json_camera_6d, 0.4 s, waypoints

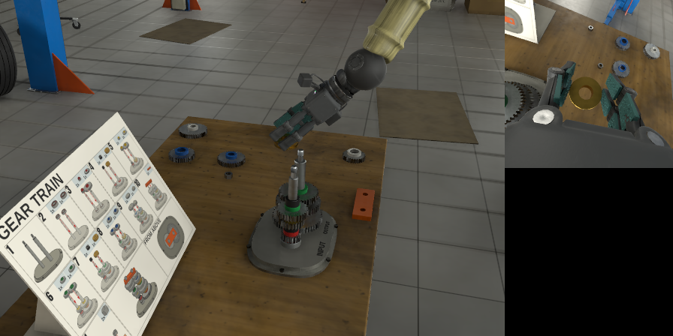R 72 -81 1246, -71 54 44, 18 -46 87, 55. Base. Camera 688, 1 -88 -48
{"arm": {"position": [0.072, -0.081, 1.246], "rotation": [-0.676, -0.700, -0.231, 0.185, -0.464, 0.866], "gripper": 0.055}, "base": [0.000, 0.000, 0.000]}

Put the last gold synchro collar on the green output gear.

{"arm": {"position": [0.087, -0.105, 1.125], "rotation": [-0.686, -0.672, -0.279, 0.102, -0.468, 0.878], "gripper": 0.043}, "base": [0.000, 0.000, 0.000]}
